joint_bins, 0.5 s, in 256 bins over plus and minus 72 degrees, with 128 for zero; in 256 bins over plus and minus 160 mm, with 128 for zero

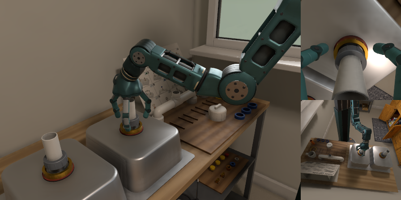R joints 17 21 93 -10 -75 -165, 528 -161 160, 0 0 -100, -84 54 0, 94, tips 0 -55 152, 48 28 153, -48 28 153. Torso joints 732. Base. Camera 431 532 553, 3 -90 -43, -100 -2 -4

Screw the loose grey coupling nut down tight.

129 128 127 132 130 123 117 128 134 127 121 124 125 135 124 125 128 128 128 128
